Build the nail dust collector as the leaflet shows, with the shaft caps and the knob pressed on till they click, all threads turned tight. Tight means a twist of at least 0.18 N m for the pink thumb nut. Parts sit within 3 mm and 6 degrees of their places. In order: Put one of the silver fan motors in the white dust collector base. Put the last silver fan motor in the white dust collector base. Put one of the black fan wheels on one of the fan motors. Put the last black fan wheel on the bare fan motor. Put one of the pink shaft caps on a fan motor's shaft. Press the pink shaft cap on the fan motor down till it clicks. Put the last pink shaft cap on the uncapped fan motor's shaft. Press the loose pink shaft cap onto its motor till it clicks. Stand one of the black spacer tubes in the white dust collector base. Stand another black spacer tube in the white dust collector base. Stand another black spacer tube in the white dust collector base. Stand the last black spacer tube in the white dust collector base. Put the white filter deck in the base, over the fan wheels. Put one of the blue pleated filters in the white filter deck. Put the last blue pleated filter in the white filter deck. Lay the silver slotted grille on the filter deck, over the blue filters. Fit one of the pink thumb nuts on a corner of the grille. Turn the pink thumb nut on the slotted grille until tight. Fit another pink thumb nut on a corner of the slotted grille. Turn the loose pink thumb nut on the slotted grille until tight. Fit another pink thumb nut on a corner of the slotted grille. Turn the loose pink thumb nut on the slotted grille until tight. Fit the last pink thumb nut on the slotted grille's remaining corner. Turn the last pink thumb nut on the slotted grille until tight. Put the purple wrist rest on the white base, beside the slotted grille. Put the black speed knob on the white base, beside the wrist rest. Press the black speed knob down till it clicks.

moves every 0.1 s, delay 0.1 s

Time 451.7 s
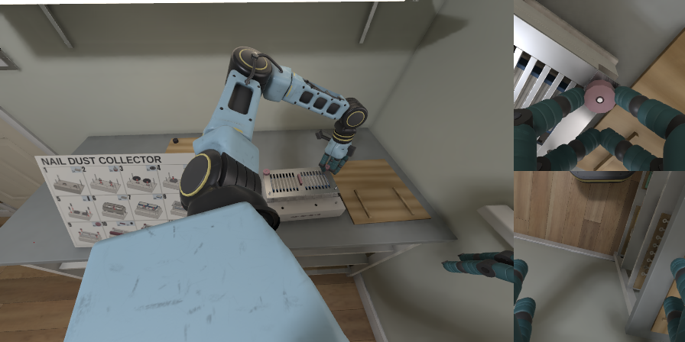C549 R586576252500600500470500595112t519434631i519566631m481566631r481434631e586532176 L568620357506600493577500564021t520519630i519481631m481494627r481508627e493539355 E572549

Lt499507500i500494500m500487503r500512503
Lt498504501i500497500m500487504r500512504
Lt499500501m500490503r500509503
L499493499
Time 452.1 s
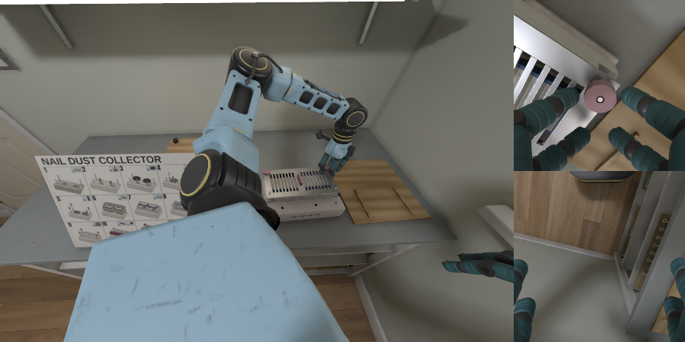C549 R586576253500600500470500595112t519434631i519566631m481566631r481434631e586532177 L568620357506600493577500563033t520525631i519476631m481483629r481518629e493539355 E572549

L499482499t500499500r500503501
L496474499500499500500m500498500r500502500
L489471498500497500500
L479475498500495500500
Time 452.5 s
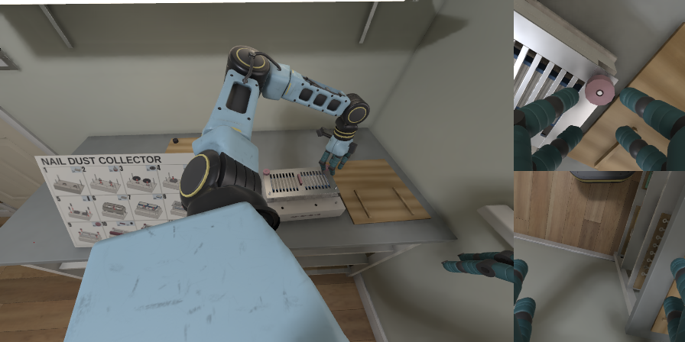C549 R586576253500600500470500595112t519434631i519566631m481566631r481434631e586532177 L568615357506600493577500564032t519524631i519476631m481477631r481523631e491538355 E572549

L469483498500494500500r500501500
L464491498500494501500
L465497497500495501500
L474500497
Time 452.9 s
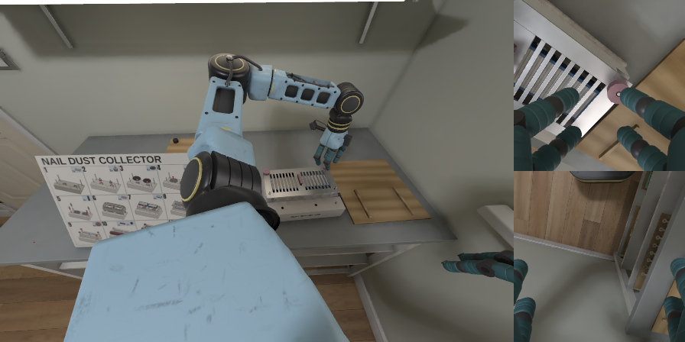C549 R586576253500600500470500595112t519434631i519566631m481566631r481434631e586532177 L560609357507600494573499568032t519524631i519476631m481476631r481524631e480543356 E572549

L484501497500498501500
hold
hold
hold
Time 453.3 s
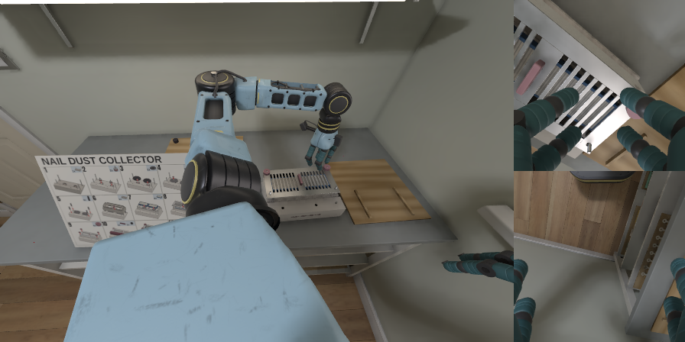C549 R586576253500600500470500595112t519434631i519566631m481566631r481434631e586532177 L554609357507600494571500570032t519524631i519476631m481476631r481524631e474550356 E572549

hold
hold
hold
B499498505
B495493518
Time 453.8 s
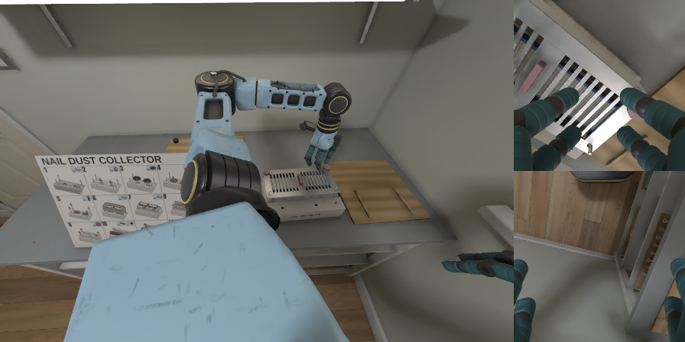C549 R586576253500600500470500595112t519434631i519566631m481566631r481434631e586532176 L553609357506600494571500571032t519524631i519476631m481476631r481524631e474550356 E572549

B491486536
B487480551
B485477559
B485476560
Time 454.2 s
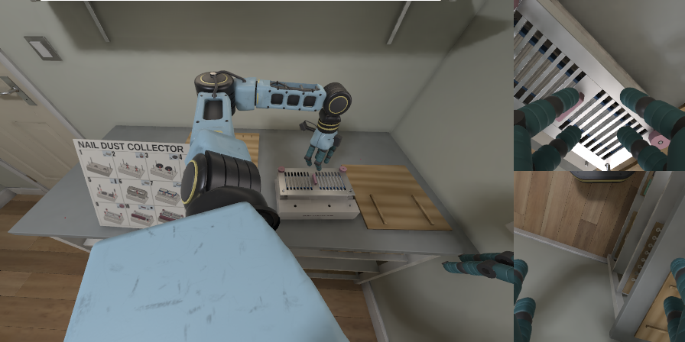C549 R585576252500600500470500595112t519434631i519566631m481566631r481434631e585532175 L553609356506600494571500571032t519524631i519476631m481476631r481524631e476550357 E572549

B486478554
B489484541
B494491523
R500500501
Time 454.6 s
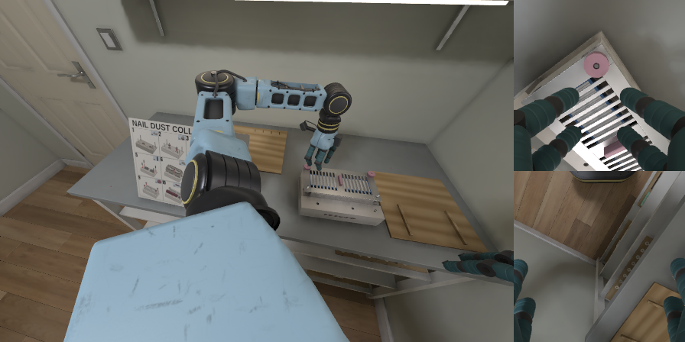C549 R586576253500600500470500595112t519434631i519566631m481566631r481434631e587532178 L554609357506600494571500571032t519524631i519476631m481476631r481524631e474550357 E572549

hold
hold
hold
hold
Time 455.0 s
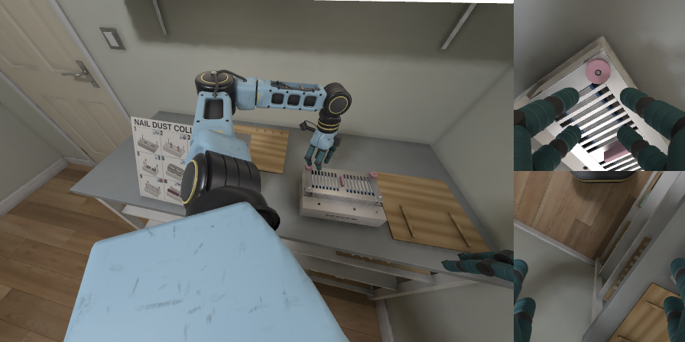C549 R586576253500600500470500595112t519434631i519566631m481566631r481434631e586532176 L553609357506600494571500571032t519524631i519476631m481476631r481524631e473550356 E572549

hold
hold
hold
hold
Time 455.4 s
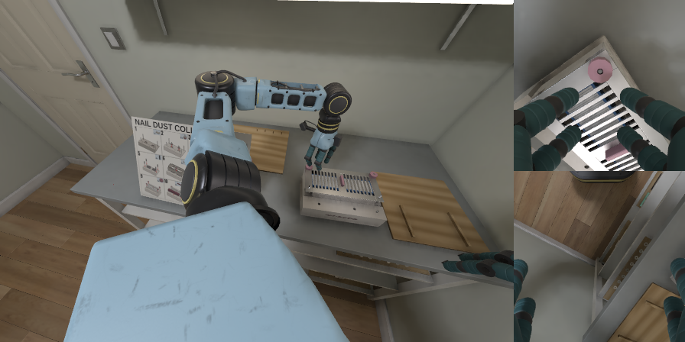C549 R586576253500600500470500595112t519434631i519566631m481566631r481434631e586532177 L553609357506600494571500571032t519524631i519476631m481476631r481524631e473550356 E572549

hold
hold
hold
Le502494499
Le503489499
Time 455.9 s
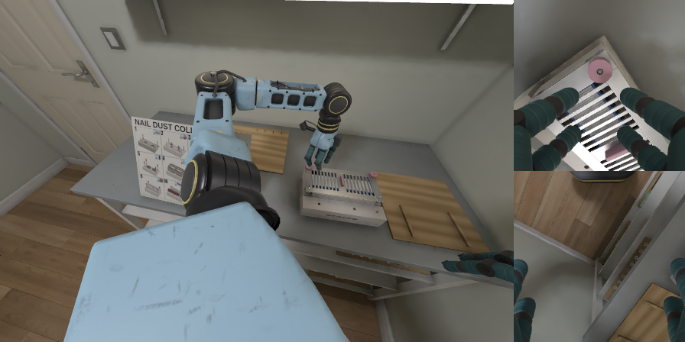C549 R586576253500600500470500595112t519434631i519566631m481566631r481434631e586532177 L553609357506600494571500571032t519524631i519476631m481476631r481524631e474550356 E572549

Le503483499
Le504476498
Le505466496
Le508460494
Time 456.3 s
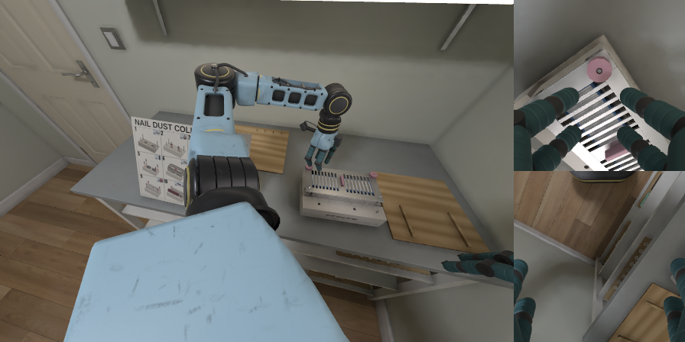C549 R586576253500600500470500595112t519434631i519566631m481566631r481434631e586532177 L554609357506600494571500570032t519524631i519476631m481476631r481524631e474546356 E572549

Le507467494
hold
hold
hold
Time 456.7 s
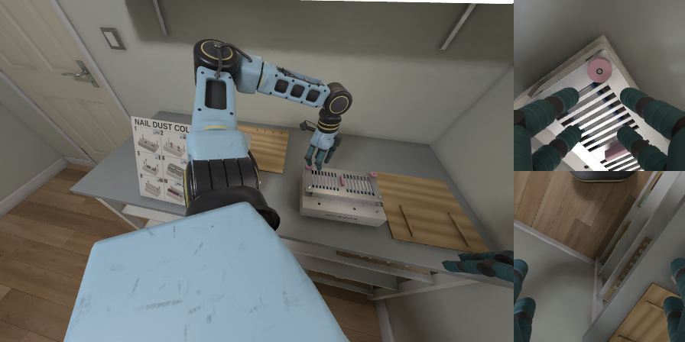C549 R586576253500600500470500595112t519434631i519566631m481566631r481434631e586532177 L553609357506600494571500571032t519524631i519476631m481476631r481524631e476535354 E572549

hold
L486501507t500501500i500499500m500498500r500501500
L473504514500498500500e478499496
L458509521500490500500e473483489
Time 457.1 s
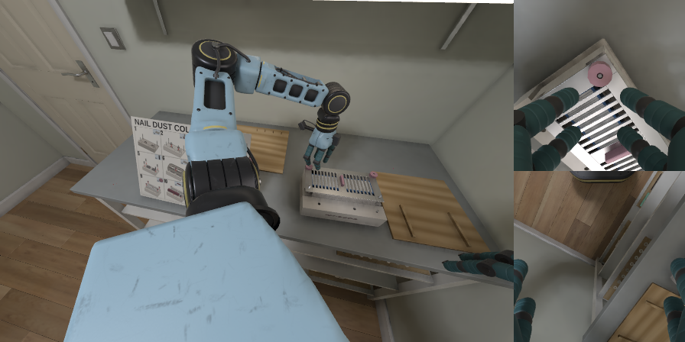C549 R586576253500600500470500595112t519434631i519566631m481566631r481434631e586532177 L550610359507600494571500571033t519525631i519475631m481475631r481524631e472536354 E572549

L447512527500479500500r500501500e473466482
L440514531500469500500
L437514533500464501500
L437516534500463501500
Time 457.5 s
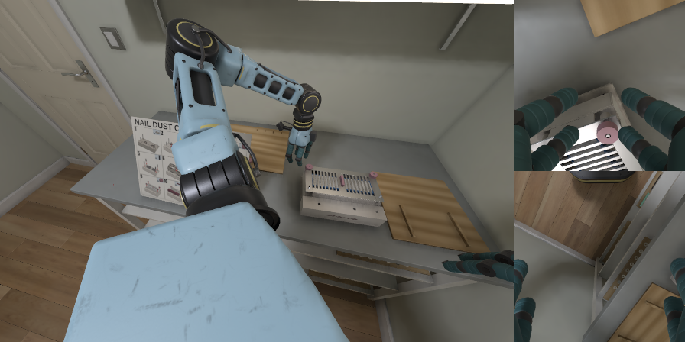C549 R586576253500600500470500595112t519434631i519566631m481566631r481434631e586532177 L533614369509600495548500588034t519525631i519475631m481475631r481525631e464525348 E572549

L439518534501462501500
L440521533501462501500
L440523532501462501500e494493493
L441525530500463501500e496498497
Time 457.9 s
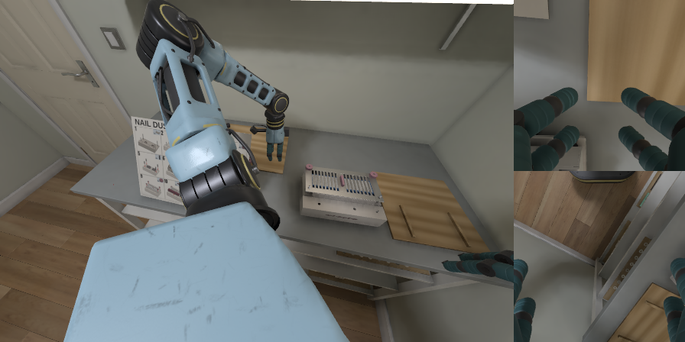C549 R586576253500600500470500595112t519434631i519566631m481566631r481434631e586532177 L516620379510600499511500599034t519525631i519475631m481475631r481525631e460521344 E572549

L444525529501465501500
L454525524501471501500
L466522517501479501500
L480515509
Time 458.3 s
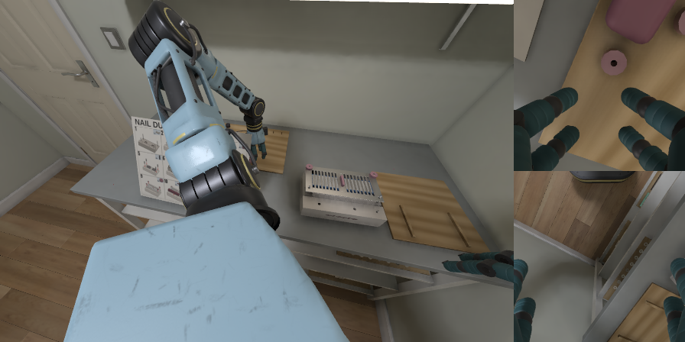C549 R586576253500600500470500595112t519434631i519566631m481566631r481434631e586532177 L499629388509600502474501596034t519525631i519475631m481475631r481525631e458521343 E572549

L490507503
L496502500501498500500
hold
hold
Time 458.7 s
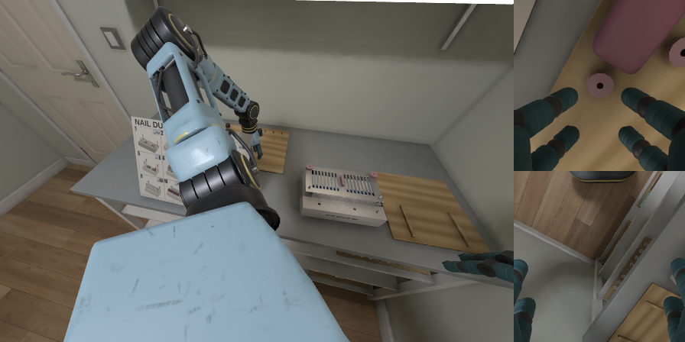C549 R586576252500600500470500595112t519434631i519566631m481566631r481434631e586532177 L495632390509600503467500594034t519525631i519475631m481475631r481525631e458523344 E572549

hold
L500506499
L501513499
L501517499
L500515500
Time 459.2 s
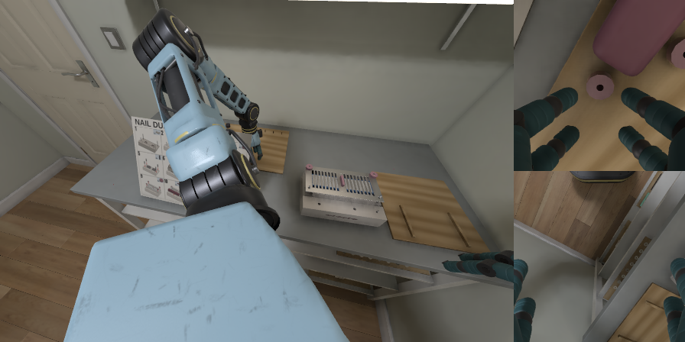C549 R586576253500600500470500595112t519434631i519566631m481566631r481434631e586532177 L495634390509600503467500594034t519525631i519475631m481475631r481525631e459524345 E572549

L499510499500500500500
L499504499
hold
Lt500495500i500505500m500505500r500495500
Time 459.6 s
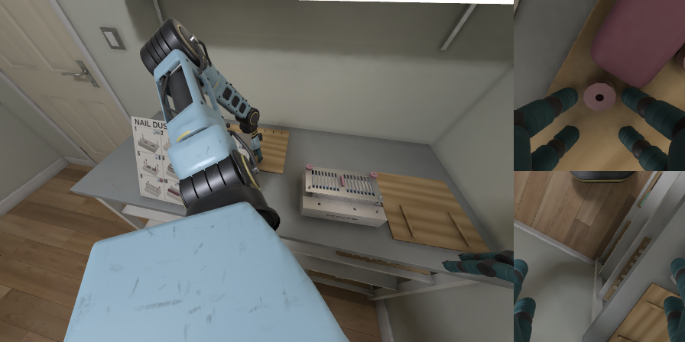C549 R586576252500600500470500595112t519434631i519566631m481566631r481434631e586532176 L495638390509600503467500594034t519525631i519475631m481475631r481525631e459527347 E572549

Lm500510500r500490500
Lt500495500i500505500
Lt500495500i500505500m500504500r500495500
Lt500495500i500505500m500504500r500497500
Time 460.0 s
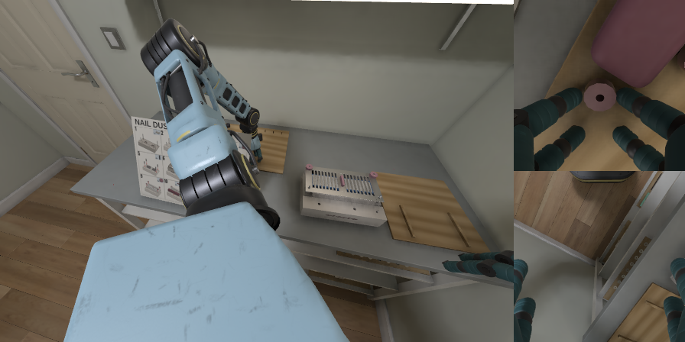C549 R586576253500600500470500595112t519434631i519566631m481566631r481434631e586532177 L495638391509600503467500594025t519521631i519479631m481481631r481518631e459527347 E572549

Lt500499500i500502500m500501500
Lt500496498i500508497m500507498r500493498
Lt500492496i500514494m500512495r500487495
Lt500489496i500517493m500515494r500485494
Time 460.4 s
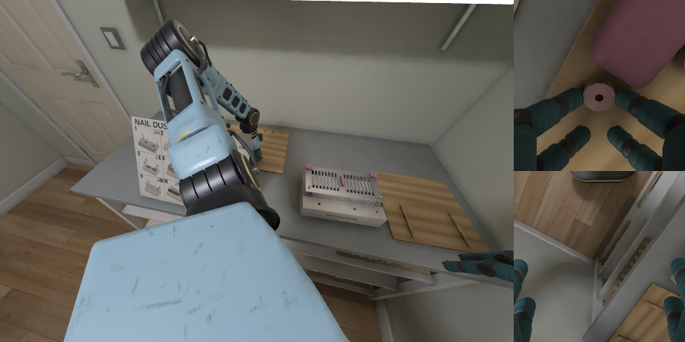C549 R586576253500600500470500595112t519434631i519566631m481566631r481434631e586532177 L495638391509600503467500594020t519518631i519482631m481488629r481511630e459527347 E572549

hold
hold
hold
L500487498500499500500
L501476497500496500500
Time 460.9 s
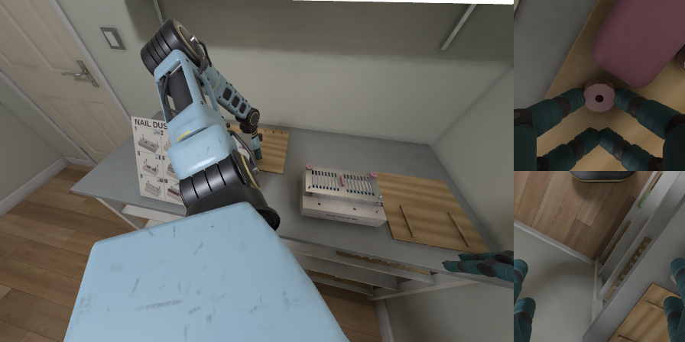C549 R586576253500600500470500595112t519434631i519566631m481566631r481434631e586532176 L495637390508600503466500594019t519517630i519482631m481494627r481506627e459526346 E572549

L507470492500484500500e504476490
L513471486500471500500e513471490
L518473480500460500500e521468489
L522475477500455500500e526467488
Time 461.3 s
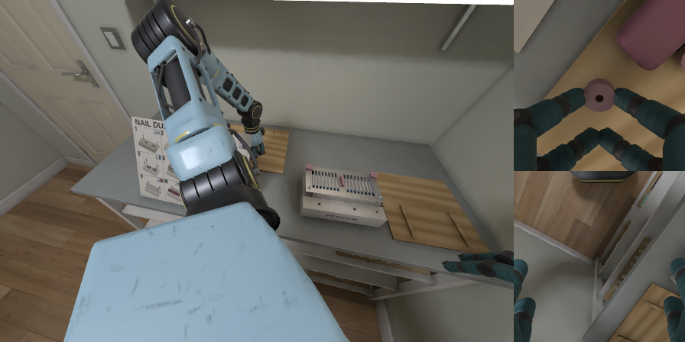C549 R586576252500600500470500595112t519434631i519566631m481566631r481434631e587532177 L498629388508600505448500585019t519517630i519482631m481494627r481506627e460520344 E572549

L523475476499452500500e530468487
L524476475499451499500e525473486
L524477474499451499500e514480487
L523477473500451499500e504487489
